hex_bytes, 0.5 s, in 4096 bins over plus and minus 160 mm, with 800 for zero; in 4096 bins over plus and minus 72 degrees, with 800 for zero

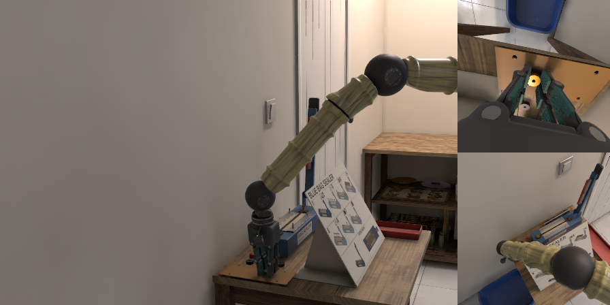R 92 660 1562, 8 99 12, -85 0 52, 20. Base. Camera 691, -1 19 98, 100 3 0

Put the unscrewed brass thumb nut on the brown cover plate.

802806802800800800B13800800800
